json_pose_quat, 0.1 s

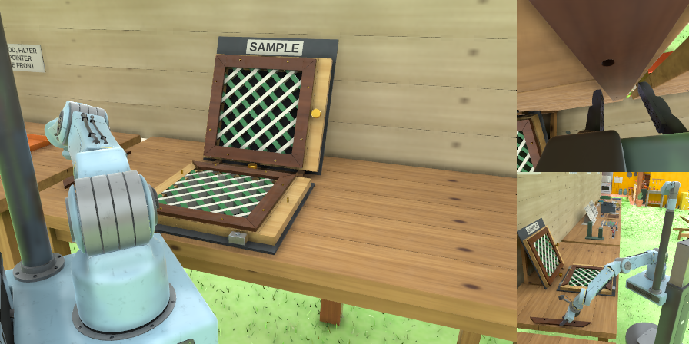R 143 799 23, 45 41 -79, -68 74 0, 46. Base. Camera -24 -606 524, 45 81 -37, 87 -49 0
{"arm": {"position": [0.143, 0.799, 0.023], "rotation": [0.304, -0.344, 0.881, 0.117], "gripper": 0.046}, "base": [0.000, 0.000, 0.000]}

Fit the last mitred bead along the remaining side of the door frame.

{"arm": {"position": [0.142, 0.801, 0.018]}}
